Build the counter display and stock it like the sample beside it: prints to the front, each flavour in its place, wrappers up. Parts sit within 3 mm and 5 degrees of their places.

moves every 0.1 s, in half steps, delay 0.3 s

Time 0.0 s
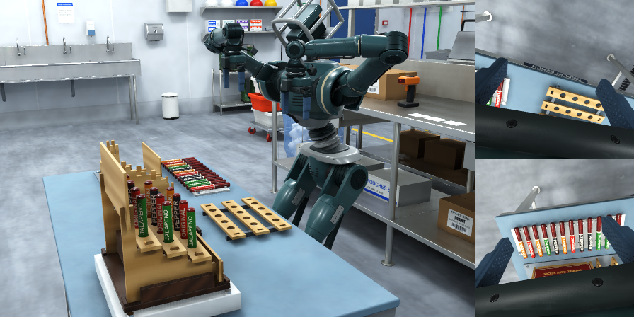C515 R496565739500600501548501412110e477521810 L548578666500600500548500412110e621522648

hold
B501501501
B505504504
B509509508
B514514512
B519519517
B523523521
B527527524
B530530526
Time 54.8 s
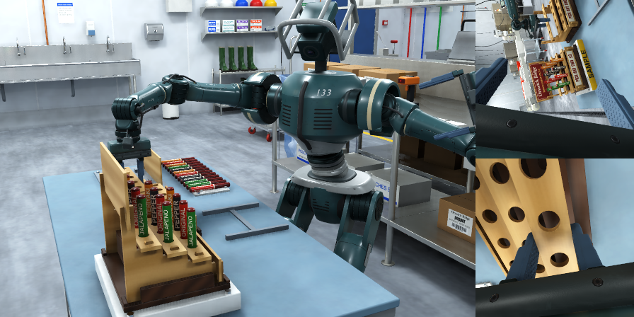C515 R425612588500600502409501459039e448553659 L607552532411534532522591465110e663585569

R495508497
R497512498
R498512499
R500514500
R500516500
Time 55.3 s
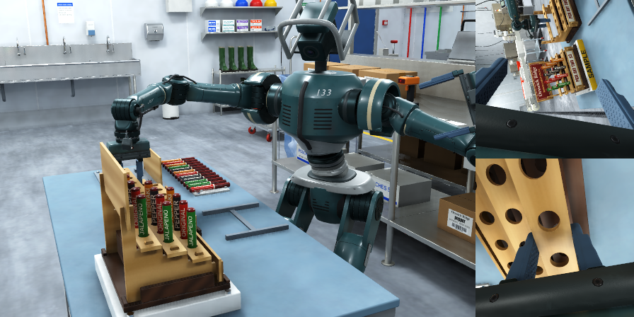C515 R424613588500600501409500459039e448553659 L607552532411534532522591465110e663585569

R500516500
R500514500
R500508500
hold
hold
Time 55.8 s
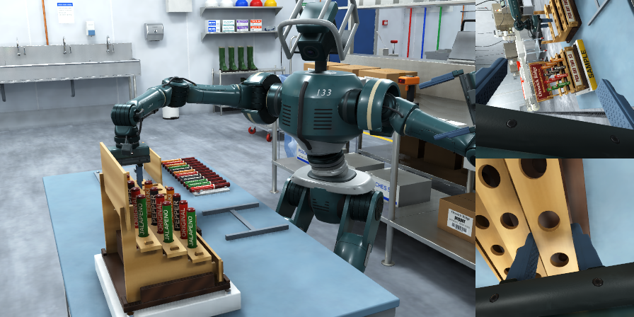C515 R424616588500600501409500459039e448555658 L607552532411534532522591465110e663585569

R500500500500500500513
hold
hold
hold
hold
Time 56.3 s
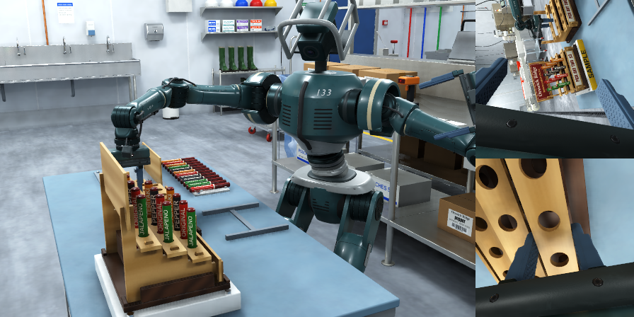C515 R424617588500600501409500459045e448555658 L607552532411534532522591465110e663585569

hold
R501480503
R501460510
R497452541497500501500e485466552
R493460577496500500500
R489472602495500497500
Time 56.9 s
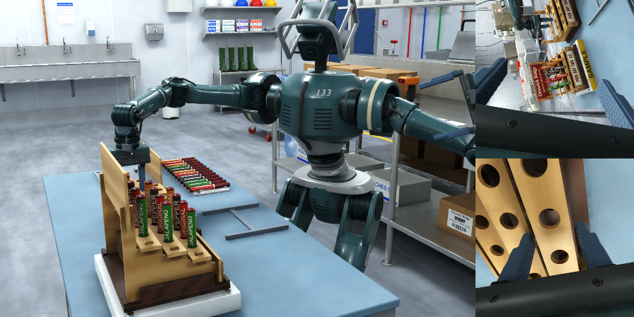C515 R424615588500600501409500459052e448555659 L607552532411534532522591465110e663585569

R489484609495500497500
R489494612495500497500
R491496613
R489498612498500496500
R489500612498500496500
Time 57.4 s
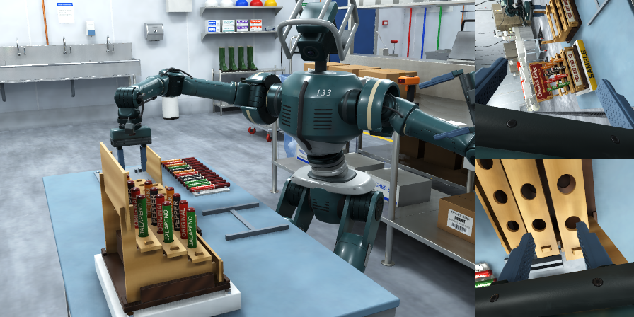C515 R422607610501600497409499459052e443550681 L607552532411534532522591465110e663585569

R489500612495500497500
R489500612
R491502611497500498500
R491504611497500498500
R489506612495502497500
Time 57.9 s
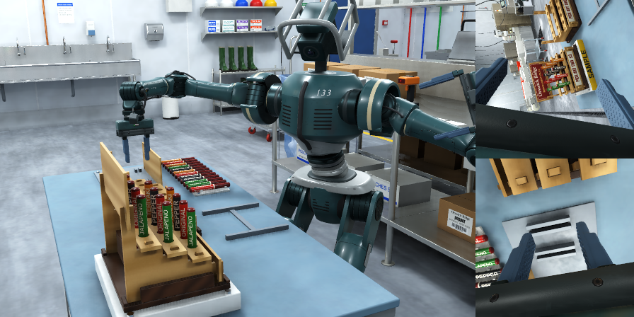C515 R420607639503600493409500459052e444555711 L607552532411534532522591465110e663585569

R489506612
R489506612498500496500
R489506612497500498500e551546561
R489508612495500497500e551548554
R491510611e549544546
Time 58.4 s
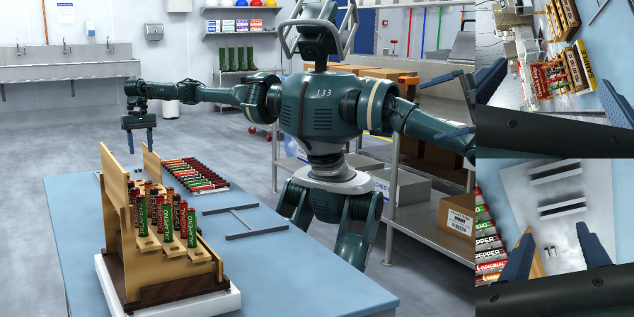C515 R417608668505599489409500460052e454566734 L607552533411534532522591465110e663585569

R491510611497500498500e546530539
R489510612497500498500e549510541
R489512612497500498500e548488540
R490514608497500498500e544482535
R491516587e531480525
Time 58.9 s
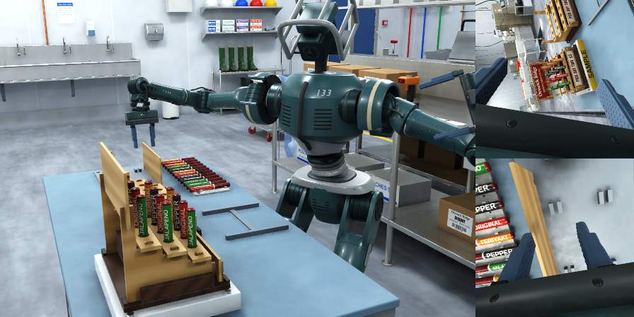C515 R415610697507598484409500459052e467577748 L607551532411534532522591465110e663585569

R495516563498502499500e522486517
R495510533e513490509
R498504511500500500500
hold
hold
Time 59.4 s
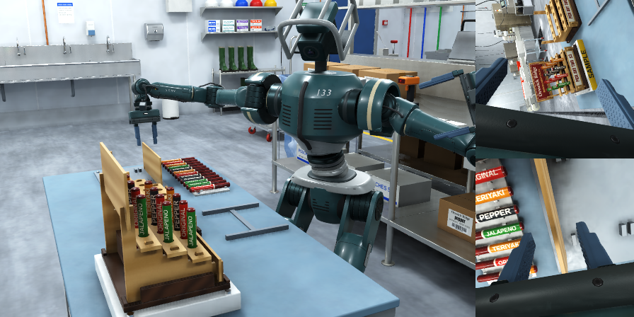C515 R413614720509598481408501460052e477573756 L607552532411534532522591465110e663585569

hold
hold
R501524498500500500482
R501550498
R501558498
R500546500
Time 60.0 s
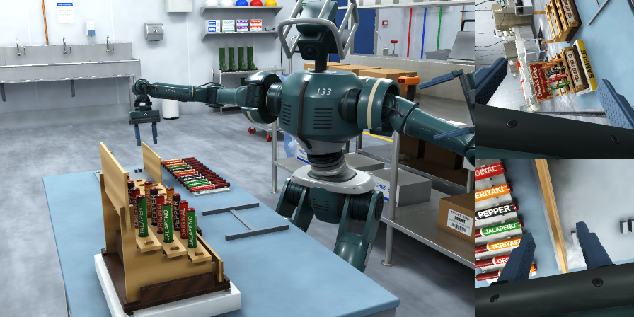C515 R413614720509598481408501460052e477573756 L607552532411534532522591465110e663585569

R500526500
R500510500
hold
hold
R500500500500500500466
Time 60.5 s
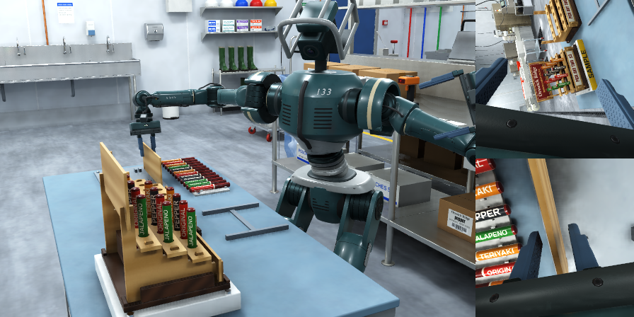C515 R413625720509598481408501460034e478573757 L607552532411534532522591465110e663585569

hold
hold
hold
hold
hold
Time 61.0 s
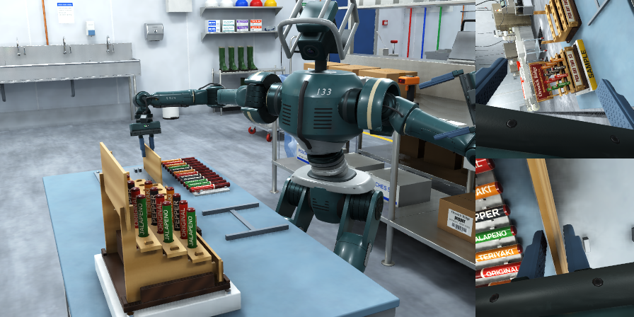C515 R413625720509598481408501460018e478573757 L607552532411534532522591465110e663585569

hold
hold
R500476500
R499454497502500501500e498502499
R499438476e490502493
R499434450
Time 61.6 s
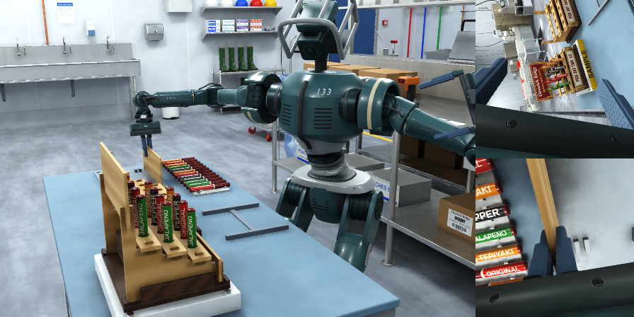C515 R413625720509598481408501460006e478573757 L607552532411534532522591465110e663585569

R499436423
R499442406
R498446396
R499448395498500499500
R499450395
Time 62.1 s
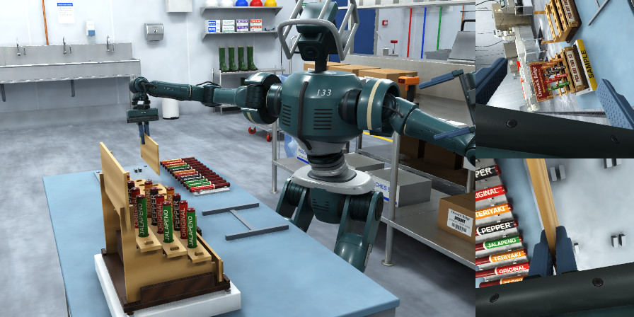C515 R413609708508598482408501460006e474572754 L607552532411534532522591465110e663585569

R499452395
R497454394
R497454394
R497454394
R498456392498498499500
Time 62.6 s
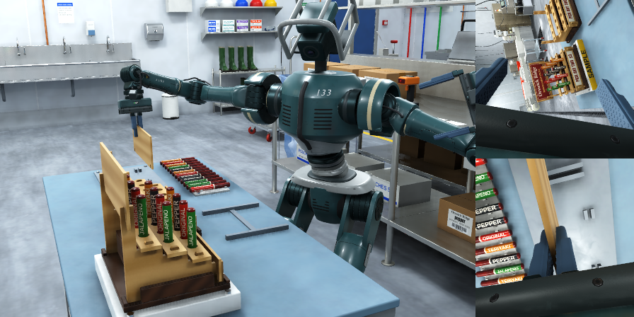C515 R412596681509598482408501460006e460566742 L607552532411534532522591465110e663585569

R498456392
R498458392e467466414
R498458392
R497458391
R498462389
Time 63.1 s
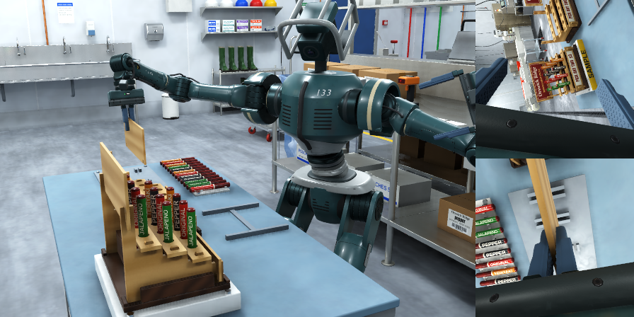C515 R411585653510598482409502459006e447561722 L607552532411534532522591465110e663585569

R498466389
R498466389
R498468389
R499474387
R498484389
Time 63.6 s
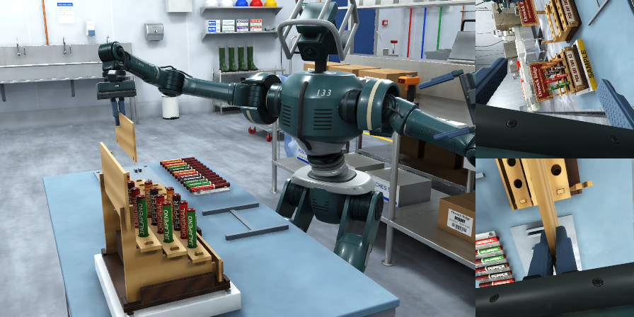C515 R411575624509598482409502459006e442551696 L607552532411534532522591465110e663585569

R498500411
R499514440
R497514472
hold
R498500499
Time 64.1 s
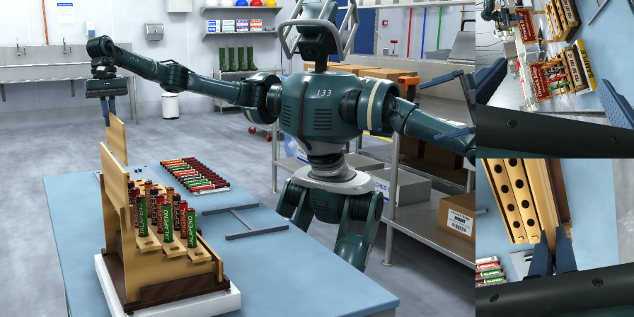C515 R410571598509598482409501459006e448544665 L607552532411534532522591465110e663585569

hold
hold
R500506500497500501500
R500514500
R500522500
R500526500
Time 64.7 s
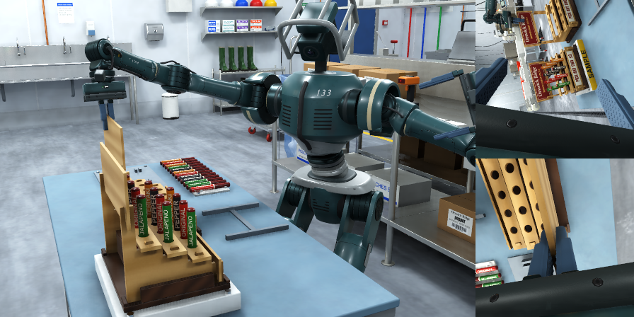C515 R410573595509598482409501459006e450544660 L607552532411534532522591465110e663585569

R503528499
R500526500
R500526500
R500526500
R500524500
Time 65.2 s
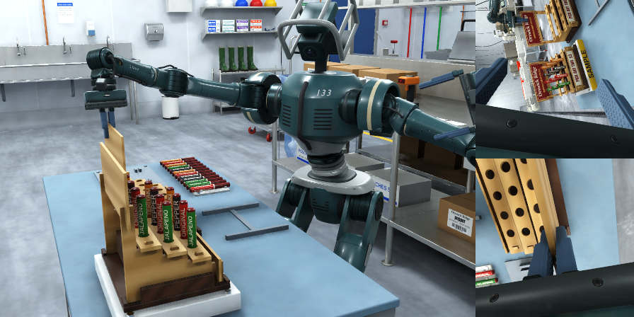C515 R410579595508598481409500459006e447548664 L607552532411534532522591465110e663585569

R500518500
R500512500
hold
hold
R500502500500500500521
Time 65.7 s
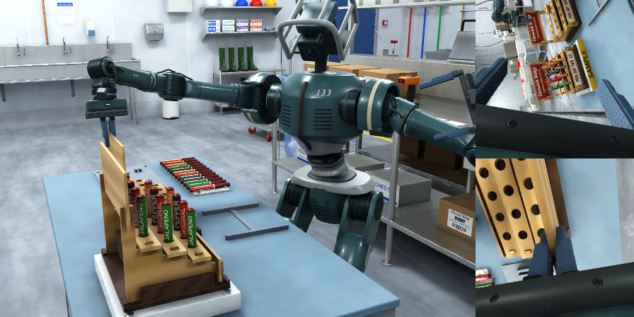C515 R410585595509598481409500459006e446551666 L607552532411534532522591465110e663585569

hold
hold
hold
hold
hold
hold
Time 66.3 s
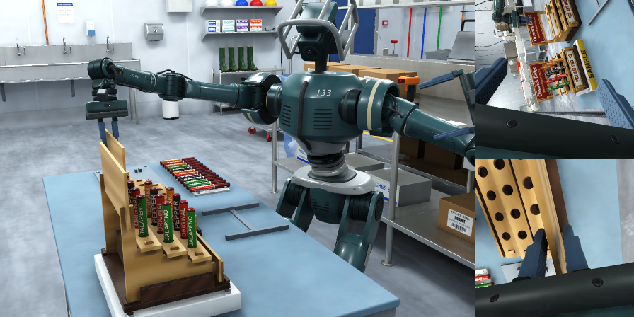C515 R410586595508598481409500459025e446552666 L607552532411534532522591465110e663585569

hold
R500478500
R500456500500498500500
R502436504
R502436516
R506452549
R512478584
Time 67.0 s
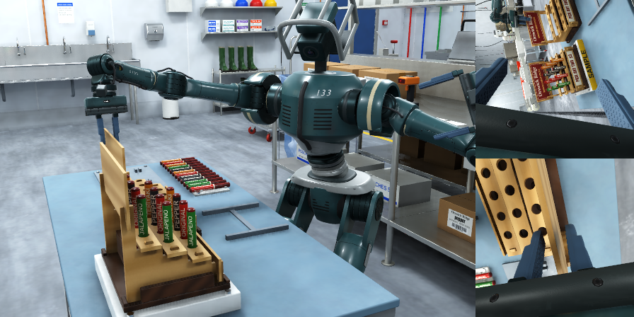C515 R410581595509598481409500459027e447549665 L607552532411534532522591465110e663585569

R515504605
R516522608501502498500e478526626
R516534604507510497500
R516538601510520495500
R516542596514528493500
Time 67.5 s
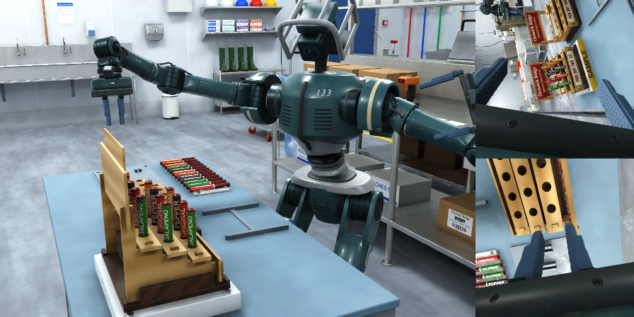C515 R412572610508598481409499458027e443548680 L607551533411534532522591465110e663585569

R516540594517532492500
R515540591519534493500
R515540588519534493500
R515542588519534493500
R514542585517534492500
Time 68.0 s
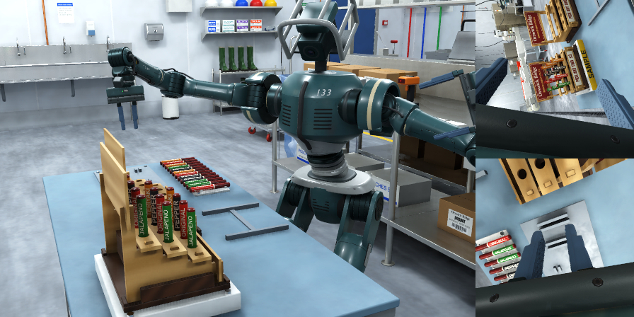C515 R417581636509599489403506476027e443555705 L607552532411534532522591465110e663585569

R516542586517534492500
R516542586517534492500
R514544585519534493500
R514544585519534493500
R515544584517532492500
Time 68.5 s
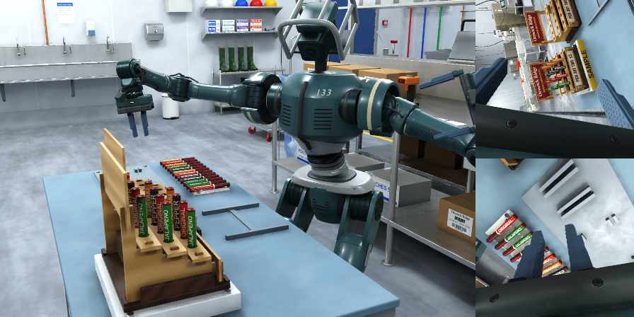C515 R421592659514599501401513509027e447561722 L607552532411534532522591465110e663585569

R515544584516534494500
R515546584518534495500
R516546582519534493500e535514542
R514546581517534492500e535514537
R514546581517532492500e534514536
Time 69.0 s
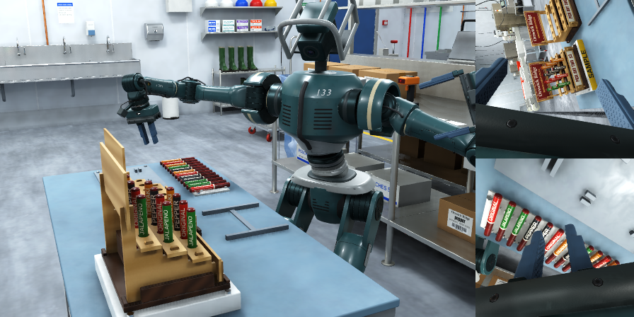C515 R425604681521597511410516540027e455565736 L607552532411534532522591465110e663585569

R514546581516532494500e534504536
R517548580519534493500e530488534
R516548579519534493500e530474527 Le500500500
R514548578518534495500e525472521
R515548576516534494500
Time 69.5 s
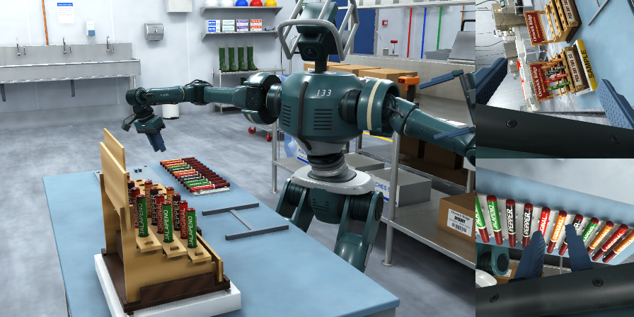C515 R429616702532593517427512567027e464568746 L607552532411534532522591465110e663585569

R514550574516532494500
R511544560515526495500
R507534540511518498500
R504518519506510499500
hold
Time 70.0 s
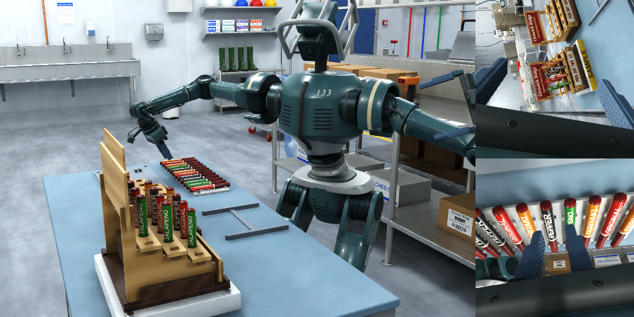C515 R433629722543588520452504588027e470563752 L607552532411534532522591465110e663585569

hold
hold
hold
R500512500
R502524501
R502530501
